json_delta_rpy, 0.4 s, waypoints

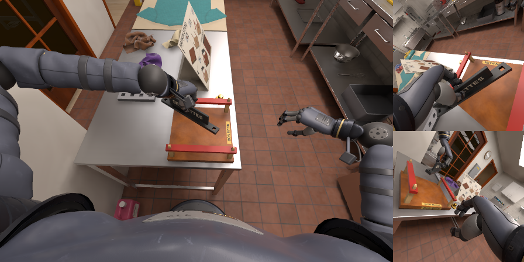R 449 -298 172, 25 33 -91, 55 73 42, 34, tips 15 22 125, 24 71 126, 6 72 125, -10 40 66, -21 39 60. L 490 69 201, 0 0 -100, -83 56 0, 4, tips 15 -35 124, 24 -54 125, 6 -54 126, -10 -42 56, -22 -42 51. Base. Head 5 60. Camera 117 6 675, 50 4 -87, 9 -100 0

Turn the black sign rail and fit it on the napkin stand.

{"right": {"position": {"x": 0.2, "y": 0.0, "z": -0.2}, "thumb": {"thumb_x": -0.1, "thumb_y": 0.1, "thumb_z": 0.0}, "index": {"index_x": 0.0, "index_y": 0.7, "index_z": -0.4}, "ring": {"ring_x": 0.0, "ring_y": 0.1, "ring_z": -0.7}, "little": {"little_x": 0.3, "little_y": 0.0, "little_z": 0.0}}, "left": {"position": {"x": 1.6, "y": 26.4, "z": 1.3}, "rotation": {"roll": 0.1, "pitch": -0.1, "yaw": -17.6}, "grip": 0.00, "thumb": {"thumb_x": 0.7, "thumb_y": -7.1, "thumb_z": -2.1}, "index": {"index_x": -0.9, "index_y": 4.1, "index_z": -1.5}, "middle": {"middle_x": -0.5, "middle_y": 3.7, "middle_z": -2.4}, "ring": {"ring_x": -0.1, "ring_y": -0.2, "ring_z": -0.1}, "little": {"little_x": 0.5, "little_y": 0.4, "little_z": 0.2}}, "head": {"pan": 0.1, "tilt": 0.0}}
